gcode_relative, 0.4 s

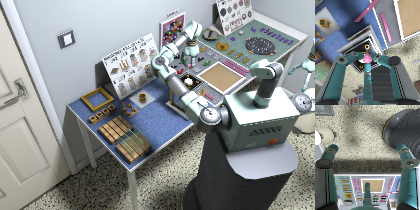R 304 -452 254, 0 0 -100, 0 100 0, 142, tips 0 -82 147, 71 41 147, -71 41 147. L 544 147 267, 0 0 -100, 55 -84 0, 19, tips 0 17 147, 16 -9 146, -15 -8 146. Base. Camera -705 610 1329, 67 -15 -73, -21 -98 1

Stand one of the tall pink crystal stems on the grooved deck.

T2 G91 G1 X1.8 Y2.0 Z-15.7 A0.2 B0.5 C0.5 S4.1
